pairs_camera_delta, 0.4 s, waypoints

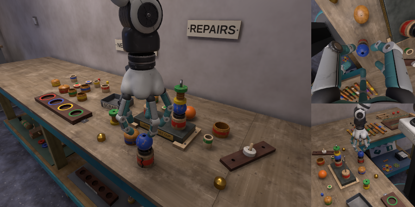R -30 51 448, 0 89 45, 88 22 -43, 70, tips 0 -43 147, 41 -14 147, 25 35 146, -25 35 147, -41 -13 146. Base. Camera 387, -1 -89 -45

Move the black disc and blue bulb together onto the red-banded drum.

position x=+0 y=+12 z=+3 rotation rx=-0.1 ry=+0.4 rz=+0.3 grip=+1 index index_x=+0 index_y=+0 index_z=+0 middle middle_x=+0 middle_y=+0 middle_z=+0 ring ring_x=+0 ring_y=+0 ring_z=+0 little little_x=+0 little_y=+0 little_z=+0 | base forward=+0 left=+0 turn_left=+0.0
